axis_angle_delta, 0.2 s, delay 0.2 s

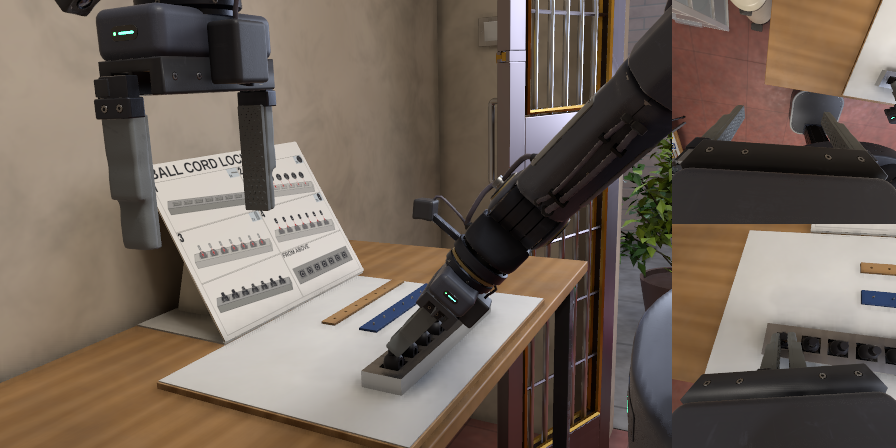R 437 -27 63, 66 9 -74, 14 -99 0, 10. L 418 342 297, 0 0 -100, 0 -100 0, 110. Camera 151 675 369, 45 -87 -20, -89 -45 -5

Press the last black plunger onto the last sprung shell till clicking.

right position: 0.0 0.0 -0.4; rotation: 0.82 -0.57 0.00 0.2; gripper: 0.7
left position: 0.0 0.0 0.0; rotation: 0.69 -0.72 -0.02 0.1
